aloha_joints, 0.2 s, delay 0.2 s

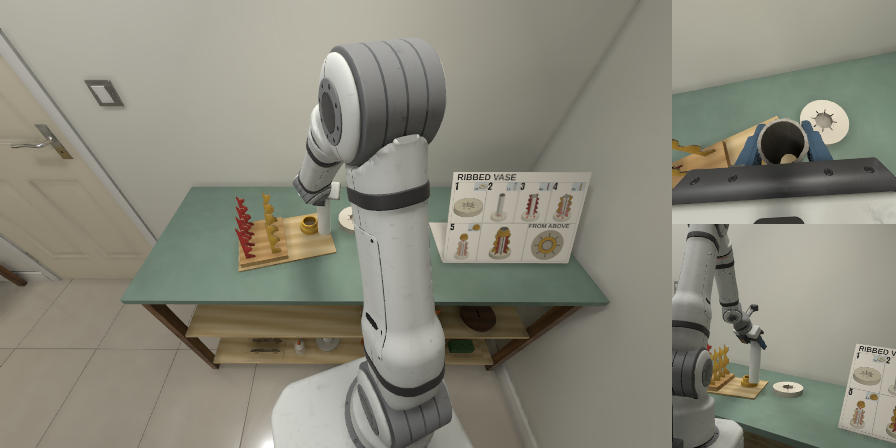R joints -3 19 124 -107 21 -51, 627 -44 1005, 67 -31 -68, -43 -90 -1, 44. Torso joints 492. Camera 0 125 1525, 66 -22 -71, -31 -95 0
[-0.060, 0.331, 2.162, -1.869, 0.374, -0.887, 0.40, 0.492]

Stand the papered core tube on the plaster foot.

[0.018, 0.416, 2.025, -1.621, 0.455, -1.044, 0.37, 0.492]
